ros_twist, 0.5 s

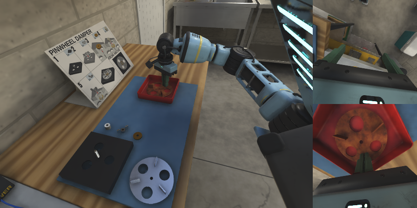R 459 -624 33, 0 0 -100, 75 -67 0, 2. L 422 192 166, 0 0 -100, 0 100 0, 110. Base. Camera 414 64 510, 10 -74 -67, -99 -10 -4

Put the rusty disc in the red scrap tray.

right_twist: {linear: {x: 0.000, y: 0.001, z: -0.001}, angular: {x: 0.00, y: 0.01, z: 0.00}}
right_gripper: {position: 0.031}
left_twist: {linear: {x: 0.000, y: 0.000, z: 0.000}, angular: {x: 0.00, y: 0.00, z: 0.00}}
left_gripper: {position: 0.110}
cmd_vel: {linear: {x: 0.000, y: 0.000}, angular: {z: 0.000}}
